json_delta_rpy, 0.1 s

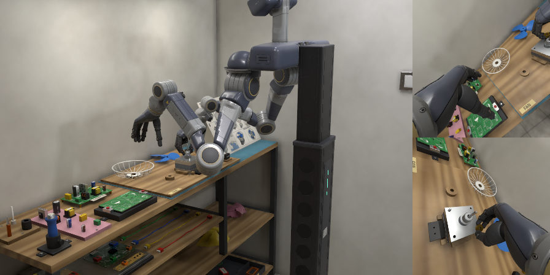R 467 16 910, 0 -1 -100, 70 72 -1, 11, tips 14 35 123, 24 61 125, 5 61 124, -10 41 60, -21 40 54. L 409 334 1041, 0 0 -100, -98 21 0, 96, tips 15 9 124, 21 -102 125, 4 -102 125, -12 -103 122, -27 -100 105. Base. Camera -680 1646 1476, 52 -82 -24, -84 -53 -2

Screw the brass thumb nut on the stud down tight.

{"right": {"position": {"x": -0.4, "y": 0.3, "z": 0.1}, "rotation": {"roll": 0.1, "pitch": -0.1, "yaw": -12.1}, "grip": 0.00, "ring": {"ring_x": 0.0, "ring_y": 1.1, "ring_z": -1.6}, "little": {"little_x": -0.4, "little_y": 0.9, "little_z": -1.2}}, "left": {"grip": 0.99}}
